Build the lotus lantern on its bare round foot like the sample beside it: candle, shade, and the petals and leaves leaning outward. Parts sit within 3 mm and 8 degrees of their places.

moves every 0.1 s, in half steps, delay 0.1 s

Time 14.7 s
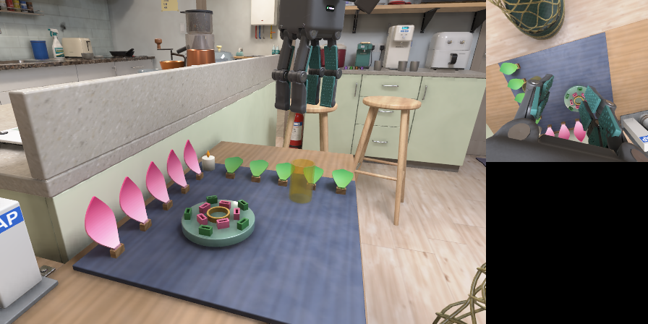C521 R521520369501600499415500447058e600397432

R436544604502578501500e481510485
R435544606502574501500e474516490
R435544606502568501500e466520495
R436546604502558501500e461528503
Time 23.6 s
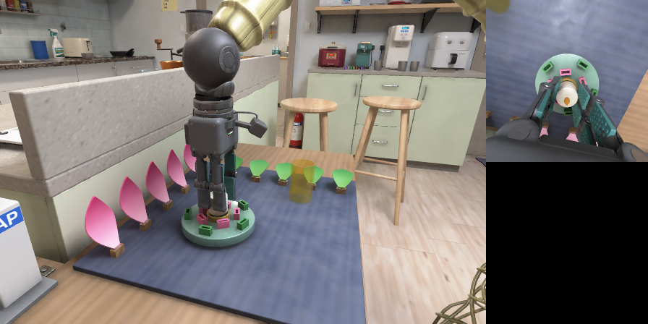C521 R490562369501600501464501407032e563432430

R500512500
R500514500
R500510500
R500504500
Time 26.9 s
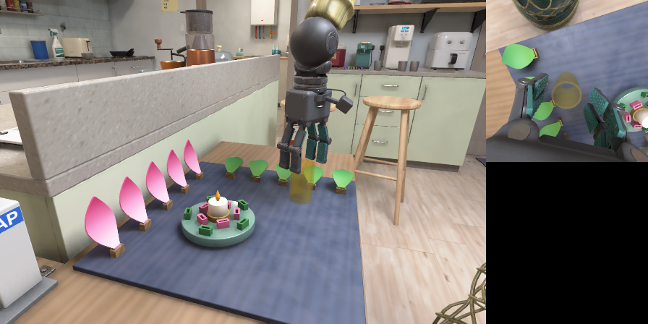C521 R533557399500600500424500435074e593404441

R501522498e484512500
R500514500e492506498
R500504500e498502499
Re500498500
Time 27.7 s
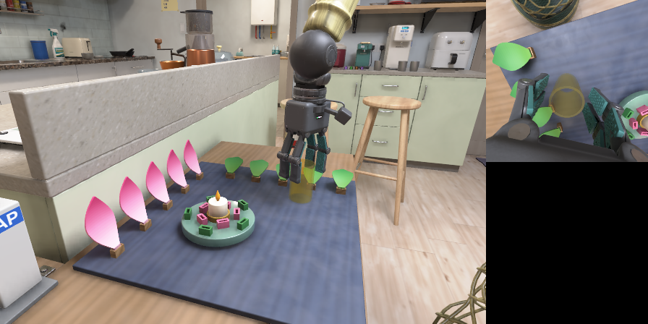C521 R534561398500600500424500435054e591406440

hold
hold
hold
R491482495500502500497
R481466489
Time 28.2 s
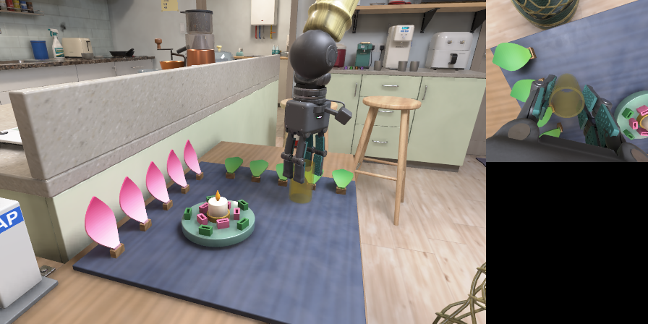C521 R533561398500600500424500435049e591405440

R462458474500508500500
R439456461500518500500
R423452449500526500500e483504465
R413450443500532500500e479508456
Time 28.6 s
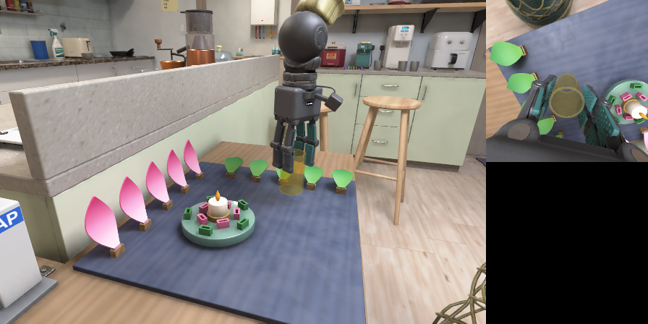C521 R523551392500600500418500443049e590405436

R409450441500538500500e474510444
R410454440499538502500e473512439
R410460440499534502500e468516438
R415470443499528502500e465524441
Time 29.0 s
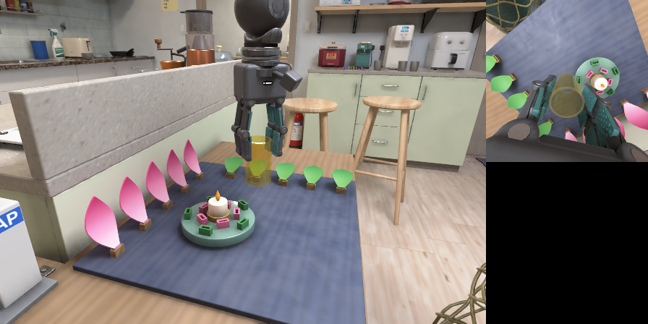C521 R504541379500600500405500467049e584408423

R430494453499520502500e463530451
R452520468500510500500e464532466
R474532485499504502500e472524480
R493532496e484514491
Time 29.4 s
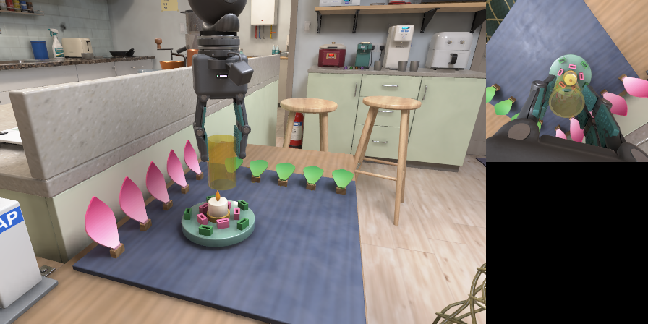C521 R490541370501600500402501480049e577414415

R502520501501500503500e492508498
R502508501
hold
hold
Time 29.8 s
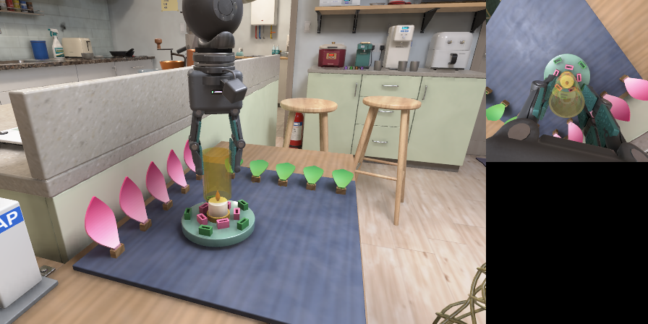C521 R490545369500600500402500480049e576415414

hold
R501512498
R501524498
R501530498
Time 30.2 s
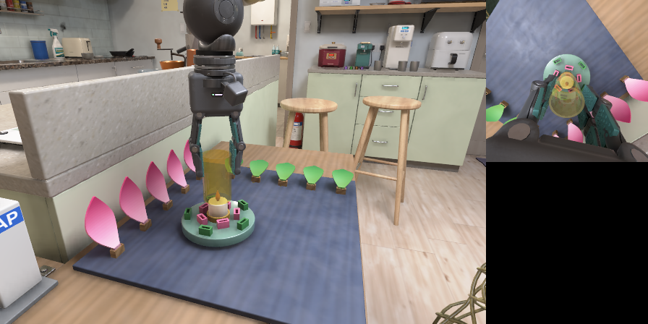C521 R490547369500600500402500480049e575416414

R500528500
R502520501
R500512500
R501508498
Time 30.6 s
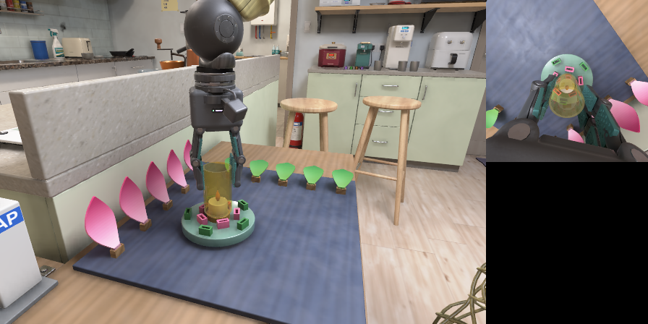C521 R490552369500600500402500480049e573418413

R501508498
R500512500
R500514500
R500510500
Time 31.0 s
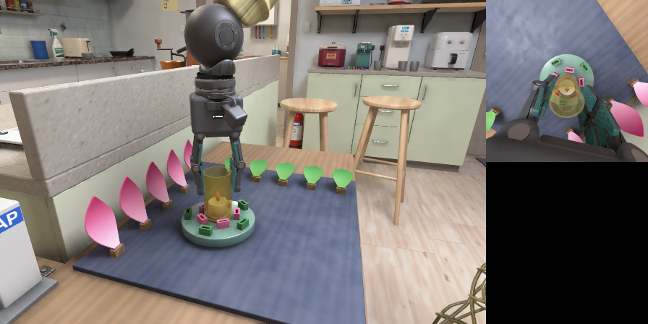C521 R490555369500600500402500480049e572419412

hold
hold
R501500498499500497513
hold
R500500500500500500500
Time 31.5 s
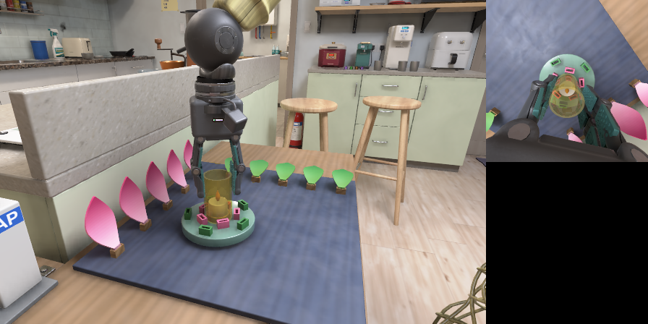C521 R490555369501600500402501480058e571420412

R502500501
R502496501
R500480500
R498460499e515484511
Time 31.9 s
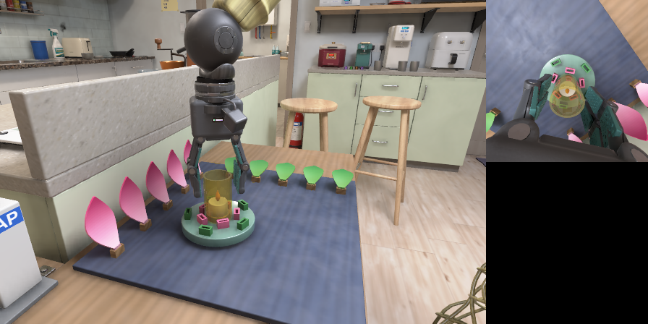C521 R490555369500600500402500480062e572419412

R497434498500504500500e524474511
R489420496500508500500e528472504
R457430482499516502500e507492483
R423454470501526503465e481522461
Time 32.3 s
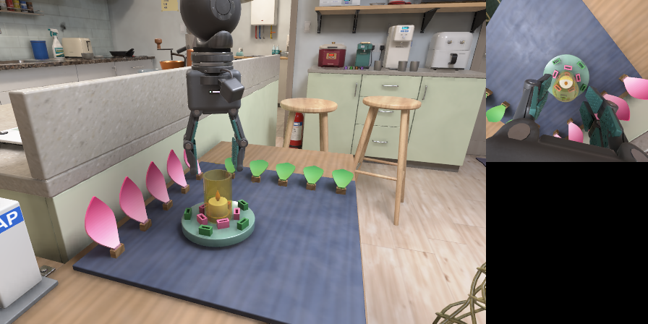C521 R488540368500600500401500484062e576415412

R400492461501534503500e456550445
R391516457501536503500e443570435
R390526458501536503500e438584435
R393526457500536504500e442590437
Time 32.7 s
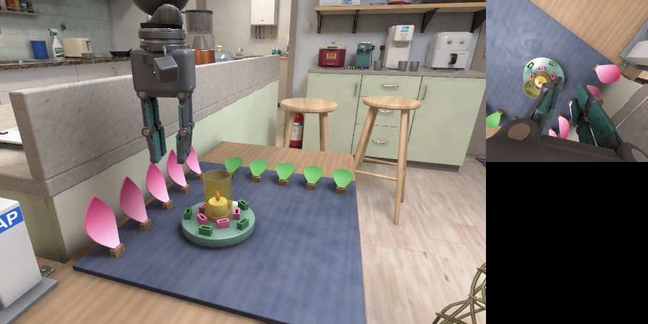C521 R466538360499600500400499509027e565429400

R406526463501528505500e449588448
R422526467501520505500
R444526477501512503500
R466526487499506502500
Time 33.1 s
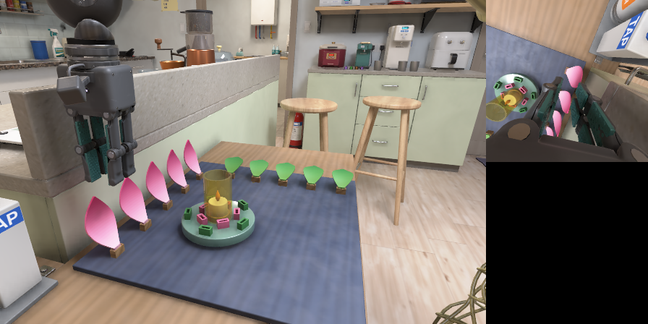C521 R448543352497600501404497528027e555447391

R484518496
hold
hold
hold
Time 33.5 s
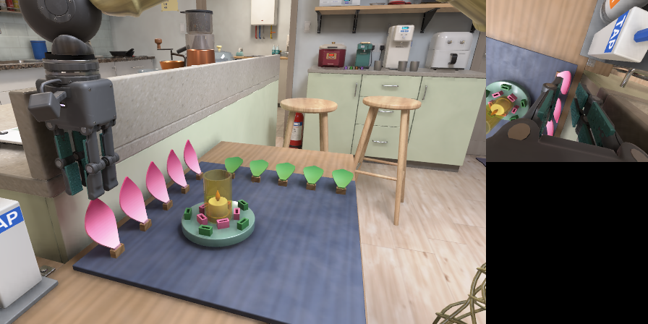C521 R444546351497600501405497530027e553450390

hold
hold
R501520498
R503540499
R502550501
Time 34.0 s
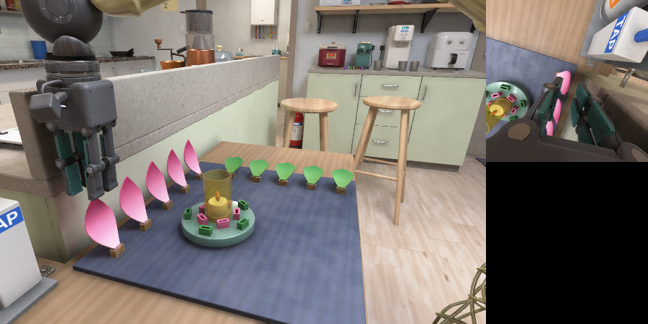C521 R445549351496600501405496530027e553452390

R499544502
R500534500499500502500
R501526498
R500514500
